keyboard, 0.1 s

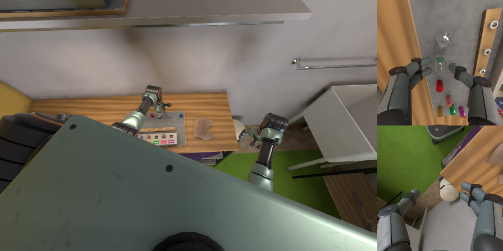R 342 702 234, 0 100 0, -76 0 65, 80, tips 0 -49 146, 12 48 146, -12 48 146. L -190 806 475, 0 100 0, -8 0 -100, 33, tips 0 26 145, 12 -25 146, -12 -24 146. Base. Head 22 64. Camera 865, 0 90 43, 100 0 0

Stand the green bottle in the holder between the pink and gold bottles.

L> x8
